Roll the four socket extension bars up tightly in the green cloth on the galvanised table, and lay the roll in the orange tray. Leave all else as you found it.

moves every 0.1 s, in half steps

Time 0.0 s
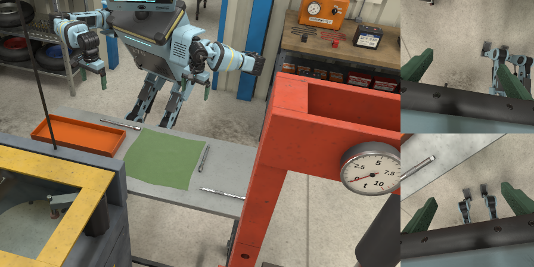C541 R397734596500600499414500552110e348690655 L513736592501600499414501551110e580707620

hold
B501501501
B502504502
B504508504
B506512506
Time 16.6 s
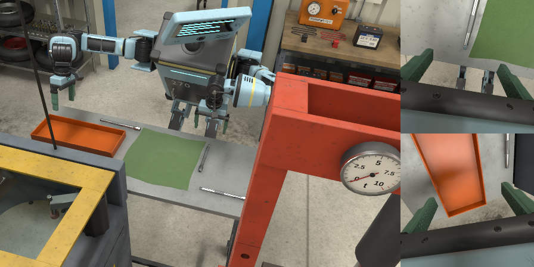C541 R378728546494596474478474406110e367699632 L531740537500600500403500524110e608690530

R493510473502500499460
R485522442502500499460
R478532414500502500460 L501500497
R474536401500502500467
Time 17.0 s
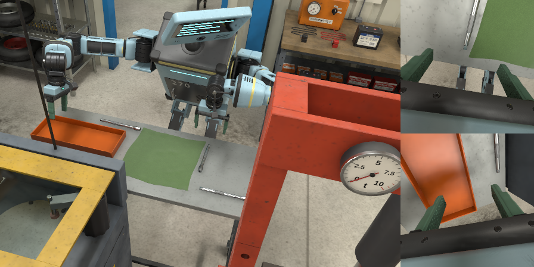C541 R374733532494597475477475406071e368699622 L531740537500600500403500524110e608690530

R474538395e523494410
R475536399
R477526417
R484520444
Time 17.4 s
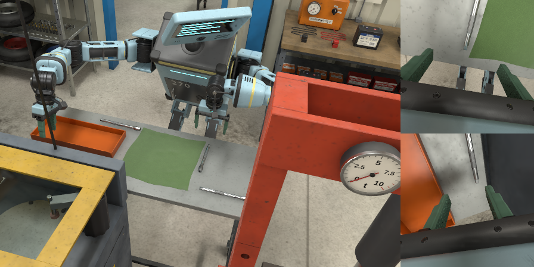C541 R369740512494597476477475406060e374698603 L531740536500600500403500524110e608690530

R492510469
hold
hold
hold
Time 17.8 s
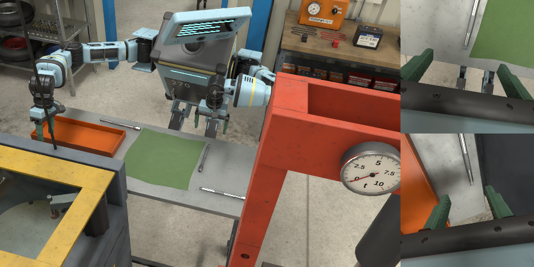C541 R369740510494597475477475406060e376699600 L531740537500600500403500524110e608690530

R498500501
hold
R498500501
R498500501
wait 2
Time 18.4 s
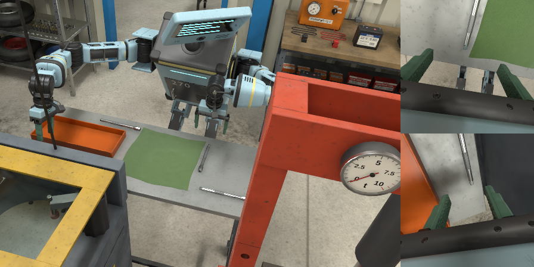C541 R368740510494597475477475406060e375699600 L531740537500600500403500524110e608690530

R508512493500500500468 L500500500500500500460
R517526488 L500500500500500500460
R524536484 L500500500500500500460
R527542481500502500500 L499504496500500500460
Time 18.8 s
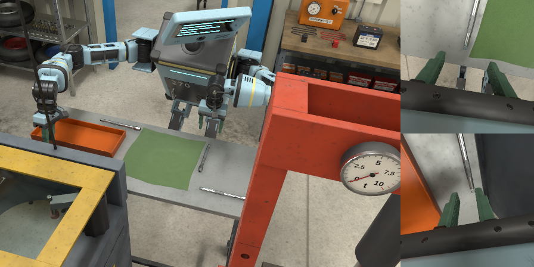C541 R372746507494597475476475406028e376701598 L531740537500600500403500524066e608690530

R529546478 L494520483500500500460
R529544478 L491540467500502500469
R525544479e511510482 L490554455e487524492
R523544480 L488560449500502500500e486524490
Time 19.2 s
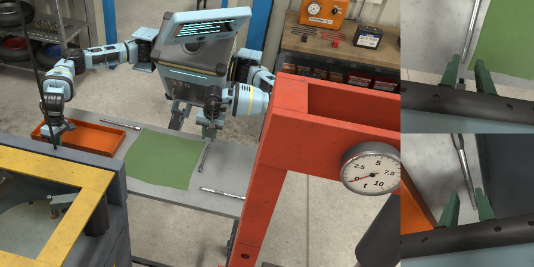C541 R378756502494597476476475406028e378704594 L529749529500600500403500525027e606694529

R516538484 L490560451499502498500
R509534489 L492560456499502498500
R503530491 L493554471
R502530493 L495548485
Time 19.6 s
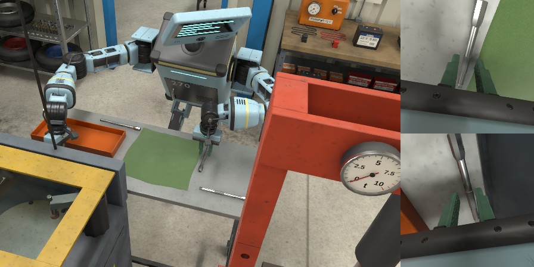C541 R380764500494597476476475406028e380707591 L527762521501600501403501526027e603700527

R500526494 L498542494
R498522494 L501536497
R499514496 L503522501
L500506500
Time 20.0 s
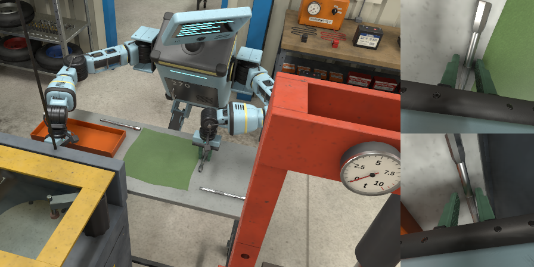C541 R380767499494597476476475406028e381709590 L527767521500600500403500526027e603704526

hold
hold
R497508499500502500472 L500500500
L500496500
hold
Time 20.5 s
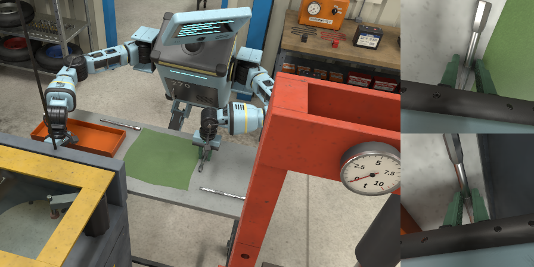C541 R380767499494597476475475406014e381709589 L527767520500600500403500526027e603704526

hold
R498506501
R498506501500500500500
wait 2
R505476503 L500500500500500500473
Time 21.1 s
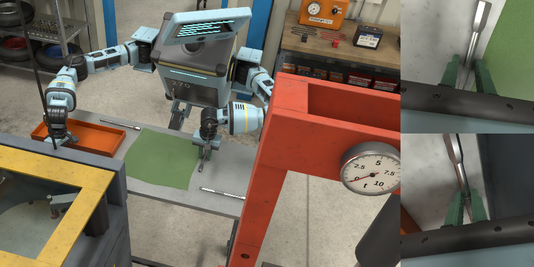C541 R380767499494597476475475406014e381709590 L527767521501600500403500526026e603704526

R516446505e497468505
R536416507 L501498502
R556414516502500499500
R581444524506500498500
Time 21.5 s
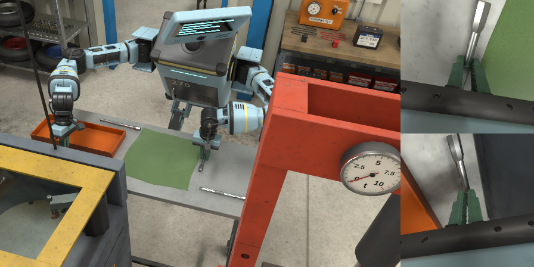C541 R389750502494597476475475406000e380702591 L527767521501600500403500526014e603703526

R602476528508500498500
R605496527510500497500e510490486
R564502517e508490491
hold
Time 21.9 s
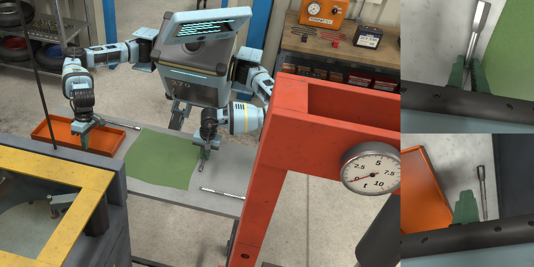C541 R406749506495598480475480405000e382700589 L527767521500600500403500526014e603703526

hold
hold
hold
R485506494500502500530 L506470494
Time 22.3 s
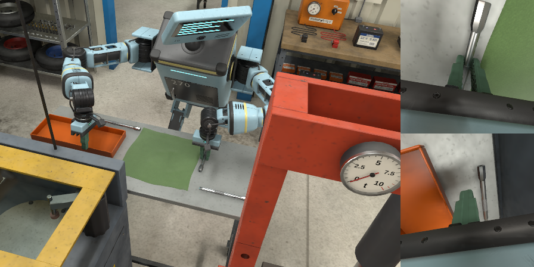C541 R406749506495598481474480405000e382700589 L527766521501600501403501526014e603703526

R471514488502504499500 L512438486
R462518487502504499500 L519420473500506500500
R459520484502506499500 L526420464500516500500
R457520485503506501500 L533446458500538500500
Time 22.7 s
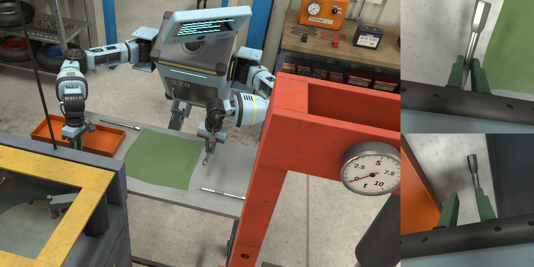C541 R397754503495598483470482406030e382702588 L532750514500600500406500535014e607697528

R459522484503506501500 L536474455500558500500e523494512
R466524486 L538492454500566500500e520500510
R475528489500502500500 L541496451498568501500e523502512
R485528492 L542498448498566501500e520504510
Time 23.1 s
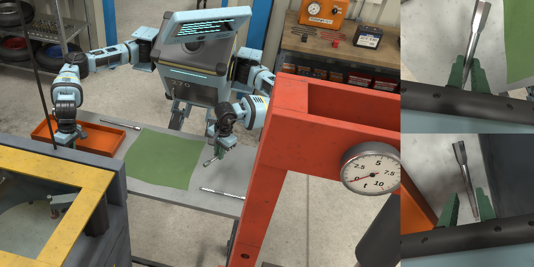C541 R391759500494599484468483407030e384704586 L540748504500600500434500575014e612697531

R491526492 L542498448498568501500
R496528495 L541500451500568500500
R496530495 L540500449500568500500
R499528496 L538498450498568501500
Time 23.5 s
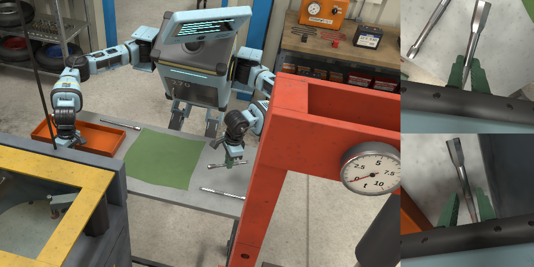C541 R390765499494598484468483407030e385707585 L549748493500600501480499598014e615699532

R499524498 L541498451497568499500e505498503
R499512498 L538498456497560499500
L531496460500552500500
L518498477500530500500
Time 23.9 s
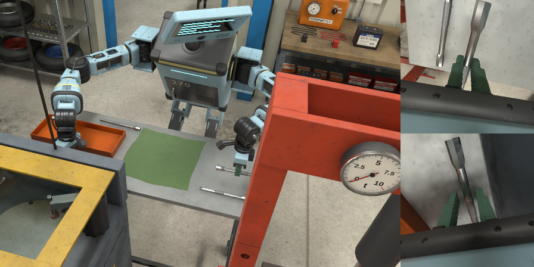C541 R390767498494598484468483407030e385708584 L556748484500600500519500598014e616699533

L504500492500510500500
hold
hold
R497504499500502500470 L484518497
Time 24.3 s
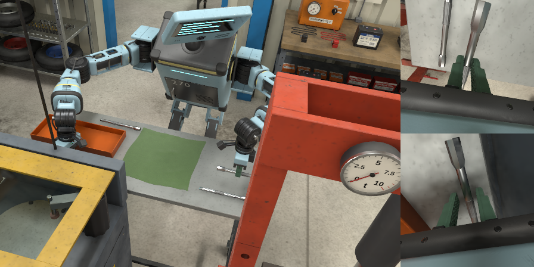C541 R390767498494599484468483407030e385708584 L556748483500600500523500597014e616700533

L467538494
R497504499 L460550492500502500500
L460552492
L471548495498502501500
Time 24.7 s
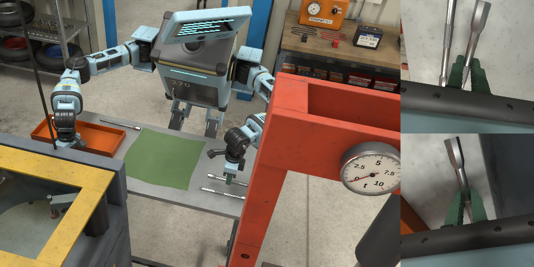C541 R390767498494599484468483407014e385709584 L548759482500600500524500597014e610704529

L482542497e490512495
L492538501e495508497
L497532499
L500520500
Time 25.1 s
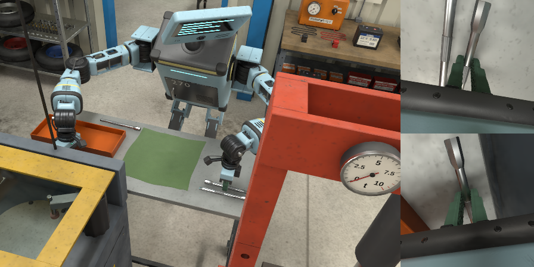C541 R390767498494599484468483407014e385709584 L546767481500600500525500597014e608707528

hold
hold
R507476502 L500506500502500499511
R516446505e496470508 L500504500
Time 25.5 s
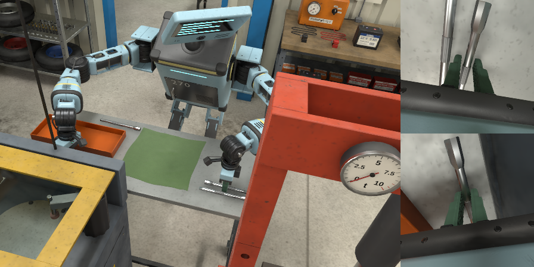C541 R390764499494599484467483407014e385708584 L546767481500600500525500597025e608707528

R530418509e497458503 L501490502
R547414514e498458507 L502476499
R573440523504498499500e501470504 L500472494
R593470528506498498500e506480494 L498476486
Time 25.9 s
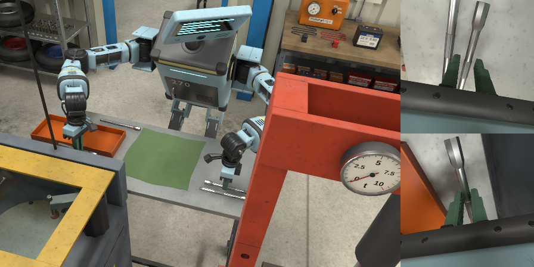C541 R403750503495599485468484407014e384700585 L546763480500600500525500597025e607705528

R603494532508498498500 L496484482
R605498533506498498500 L496490482
R607498532506498498500 L498494488
R605498533506498498500
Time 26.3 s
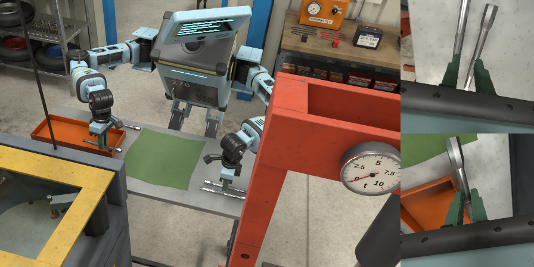C541 R426749510496599489469488406014e387699582 L545761477500600500525500597025e605704527

R605500533505498496500e528492470
R603500534507498496500e529490472
R605498533508496498500e537494465
R605500531506496498500e541494464
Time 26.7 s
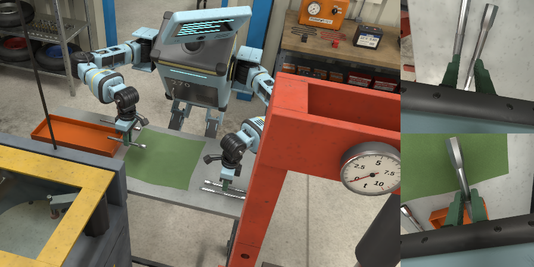C541 R449749517497600494471493405014e394697575 L546761477500600500525500597025e605705527

R605500531506498498500e546496462
R605502533506498498500e552498460
R603508534506498498500e557498461
R598516531505498496500e557506462
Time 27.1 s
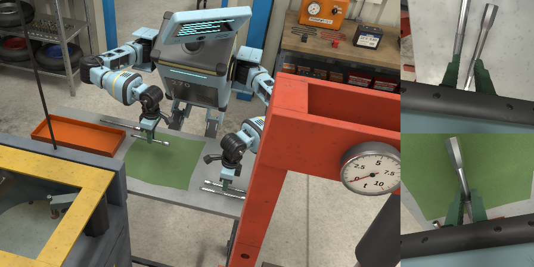C541 R472751524499600498472497404014e405696567 L546761477500600500525500597025e605705527

R580526526505498496500e549516469
R557534519e539520477
R535534510502500499500e525518486
R517538507502500499500e514520491
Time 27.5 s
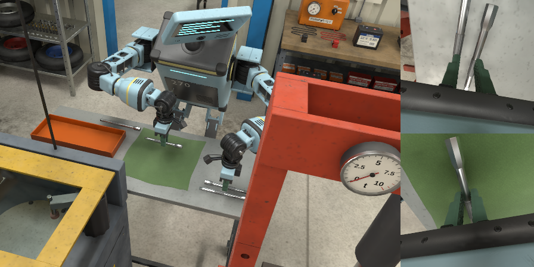C541 R484758528499600500473500404014e414700562 L546761477500600500525500597025e605705527

R507536502e505518496
R502534499e498514501
R500536500
R500530500
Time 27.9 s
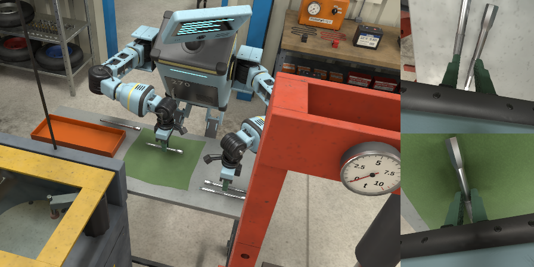C541 R484766528500600500473500404014e415704561 L546761477500600500525500597025e605704527

R501520502
hold
hold
hold
R500500500500500500540 L500500500500500500540
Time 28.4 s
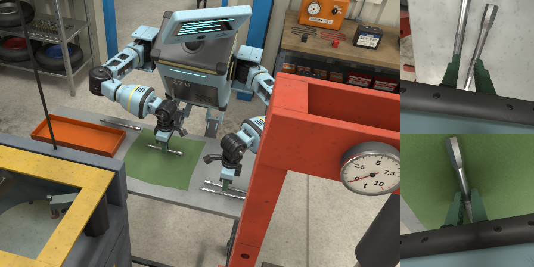C541 R484768528500600500473500404014e415705561 L546761477500600500525500597025e605704527

R500500500500500500540 L500500500500500500540
R500500500500500500540 L500500500500500500536
R500500500500500500532
hold
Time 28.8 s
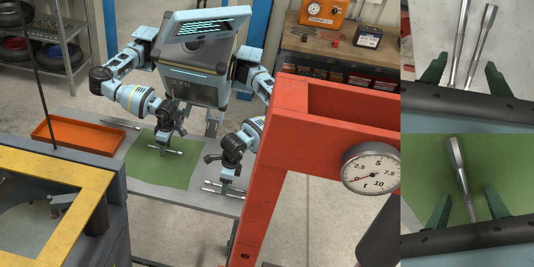C541 R484768528500600500473500404060e415705561 L546761477500600500525500597067e605704527

hold
R500488500 L500504500
R498468501 L500512500
R490446503 L500516500
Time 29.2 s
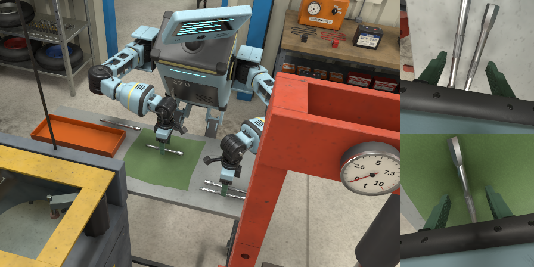C541 R484763528500600500473500404060e415704561 L546763477500600500525500597068e605705527

R480430511 L500518500
R462430525 L500518500
R440444541e439468539 L500516500
R420462551e422474553 L500512500
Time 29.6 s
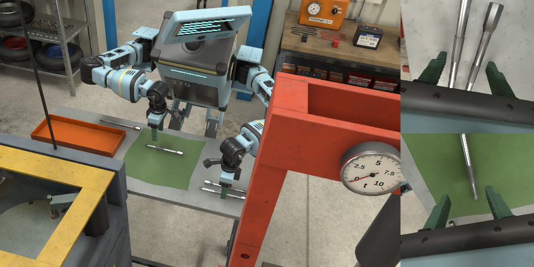C541 R473749535500600500473500404060e406697567 L546766477500600500525500597068e605707527

R411476556e416488565
R410484559e417494573
R410488559
R410488559502502499500
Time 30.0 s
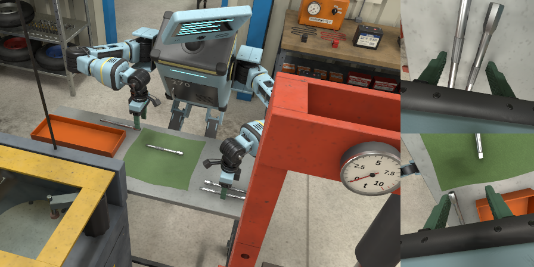C541 R454746548500600500473500404060e388695582 L546767477500600500525500597068e605707527

R408486559
R410486559
R408486559
R409486557e452506612
